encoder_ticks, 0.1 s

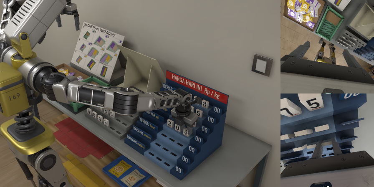R joints 97 72 -118 71 101 -56 -4, 484 -533 140, 26 1 -97, 1 -100 0, 29. L joints 133 45 -101 93 -59 108 -112, 403 220 469, 0 0 -100, 30 -95 0, 110. Torso joints 477. Base. Camera -445 -1208 1043, 59 61 -53, 71 -70 -2
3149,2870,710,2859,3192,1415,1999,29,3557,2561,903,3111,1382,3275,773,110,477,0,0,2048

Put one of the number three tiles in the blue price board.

3142,2867,710,2854,3195,1422,1998,19,3557,2559,903,3110,1382,3275,773,110,477,0,0,2048
